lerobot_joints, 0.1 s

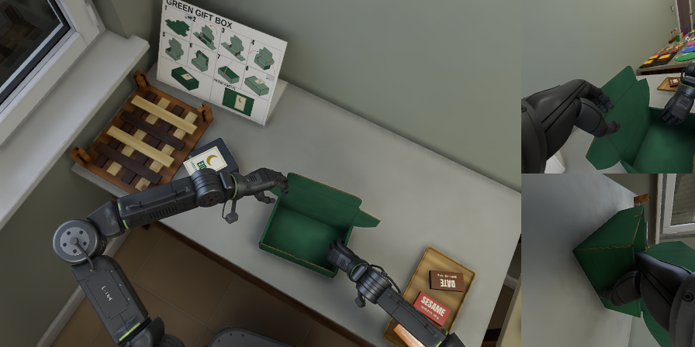R joints 60 57 -81 120 48 -40 -23, 493 -121 23, 56 -8 -82, 10 99 -3, 4, tips 9 31 104, 17 47 104, 3 48 104, -11 48 102, -23 47 92. L joints 115 57 -108 112 115 -26 8, 518 90 264, 6 -49 -87, -71 59 -38, 23, tips 12 -21 104, 17 -57 105, 3 -58 105, -11 -58 102, -23 -60 92. Torso joints 610. Base. Camera 154 18 1316, 36 12 -93, 31 -95 0
{"right_j1.pos": 60.1, "right_j2.pos": 56.6, "right_j3.pos": -80.8, "right_j4.pos": 120.2, "right_j5.pos": 47.9, "right_j6.pos": -39.7, "right_j7.pos": -23.0, "right_grip.pos": 5, "right_thumb_x.pos": 9.1, "right_thumb_y.pos": 31.1, "right_thumb_z.pos": 103.6, "right_index_x.pos": 16.9, "right_index_y.pos": 47.3, "right_index_z.pos": 103.9, "right_middle_x.pos": 2.9, "right_middle_y.pos": 47.8, "right_middle_z.pos": 104.4, "right_ring_x.pos": -10.8, "right_ring_y.pos": 48.0, "right_ring_z.pos": 102.1, "right_little_x.pos": -22.6, "right_little_y.pos": 47.2, "right_little_z.pos": 91.9, "left_j1.pos": 114.8, "left_j2.pos": 57.3, "left_j3.pos": -108.3, "left_j4.pos": 111.7, "left_j5.pos": 114.7, "left_j6.pos": -26.1, "left_j7.pos": 7.6, "left_grip.pos": 29, "left_thumb_x.pos": 12.1, "left_thumb_y.pos": -21.4, "left_thumb_z.pos": 104.2, "left_index_x.pos": 17.5, "left_index_y.pos": -57.0, "left_index_z.pos": 104.8, "left_middle_x.pos": 3.2, "left_middle_y.pos": -57.6, "left_middle_z.pos": 104.9, "left_ring_x.pos": -10.7, "left_ring_y.pos": -58.4, "left_ring_z.pos": 101.7, "left_little_x.pos": -22.7, "left_little_y.pos": -60.2, "left_little_z.pos": 92.1, "t1.pos": 610.2, "forward.pos": 0.0, "left.pos": 0.0, "turn_left.pos": 0.0}

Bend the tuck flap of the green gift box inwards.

{"right_j1.pos": 59.4, "right_j2.pos": 56.5, "right_j3.pos": -80.9, "right_j4.pos": 119.8, "right_j5.pos": 46.7, "right_j6.pos": -39.1, "right_j7.pos": -22.7, "right_grip.pos": 0, "right_thumb_x.pos": 15.7, "right_thumb_y.pos": 59.4, "right_thumb_z.pos": 88.8, "right_index_x.pos": 16.9, "right_index_y.pos": 34.7, "right_index_z.pos": 98.3, "right_middle_x.pos": 3.5, "right_middle_y.pos": 40.3, "right_middle_z.pos": 100.9, "right_ring_x.pos": -9.6, "right_ring_y.pos": 44.5, "right_ring_z.pos": 100.7, "right_little_x.pos": -21.4, "right_little_y.pos": 44.5, "right_little_z.pos": 91.0, "left_j1.pos": 125.2, "left_j2.pos": 48.6, "left_j3.pos": -119.2, "left_j4.pos": 111.2, "left_j5.pos": 102.9, "left_j6.pos": -17.7, "left_j7.pos": 38.4, "left_grip.pos": 29, "left_thumb_x.pos": 12.2, "left_thumb_y.pos": -21.1, "left_thumb_z.pos": 104.2, "left_index_x.pos": 17.4, "left_index_y.pos": -57.1, "left_index_z.pos": 104.8, "left_middle_x.pos": 3.2, "left_middle_y.pos": -58.1, "left_middle_z.pos": 104.6, "left_ring_x.pos": -10.7, "left_ring_y.pos": -59.0, "left_ring_z.pos": 101.7, "left_little_x.pos": -22.8, "left_little_y.pos": -60.0, "left_little_z.pos": 92.1, "t1.pos": 610.1, "forward.pos": 0.0, "left.pos": -0.1, "turn_left.pos": 0.0}
